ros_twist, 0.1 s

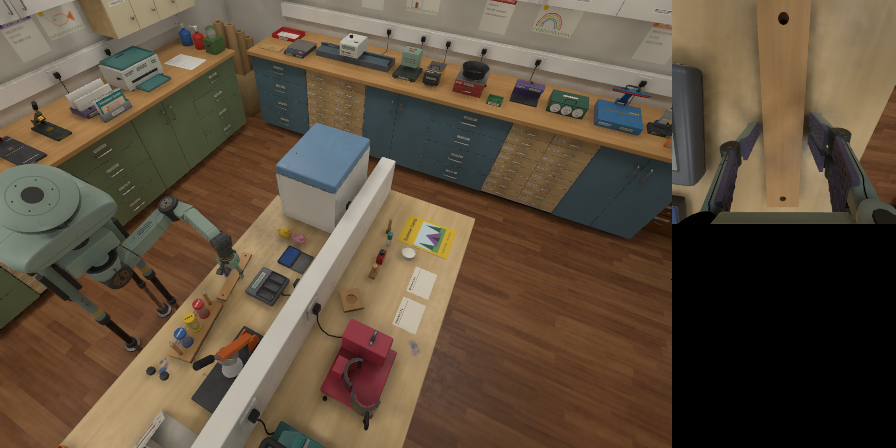R 605 294 21, 0 0 -100, -98 -21 0, 62. Base. Camera 1410 -208 1384, -30 56 -77, 88 48 1

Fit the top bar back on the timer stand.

twist: {linear: {x: 0.000, y: 0.000, z: 0.000}, angular: {x: 0.00, y: 0.00, z: 0.00}}
gripper: {position: 0.034}
cmd_vel: {linear: {x: 0.000, y: 0.000}, angular: {z: 0.00}}
